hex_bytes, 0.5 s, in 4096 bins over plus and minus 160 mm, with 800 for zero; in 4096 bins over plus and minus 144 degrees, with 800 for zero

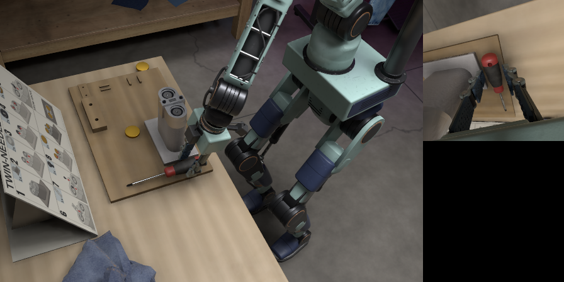R 37 1003 754, -25 97 9, 41 19 -89, 41. Camera 1851, 7 77 64, 100 -9 0

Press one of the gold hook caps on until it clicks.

7517EC4967ED8107F4B30
